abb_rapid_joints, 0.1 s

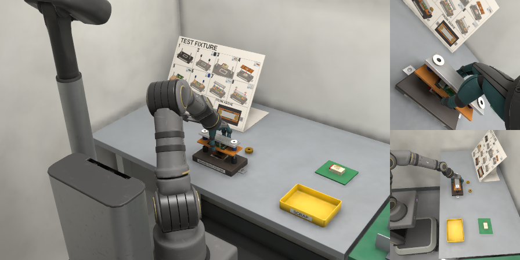R joints -49 25 -23 105 -25 22 53, 515 208 76, 0 1 -100, 100 -3 0, 50, tips 12 8 104, 20 71 105, 5 71 105. Torso joints 463. Base. Camera -611 -636 952, 66 56 -50, 62 -78 -5
MoveAbsJ [-48.8,25.2,-22.9,104.6,-24.7,21.8,53.4], vmax, fine, tool0;
g_MoveTo 50.4;
Set_thumb [12.4,8.2,104.4];
Set_index [20.0,71.2,105.4];
Set_middle [5.4,71.3,105.2];
Set_torso [462.6];
Set_base [0.0,0.0,0.0];

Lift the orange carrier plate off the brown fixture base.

MoveAbsJ [-48.6,24.2,-22.5,104.2,-24.4,23.1,52.6], vmax, fine, tool0;
g_MoveTo 35.6;
Set_thumb [14.1,30.7,101.2];
Set_index [19.0,59.1,104.2];
Set_middle [5.2,59.8,103.2];
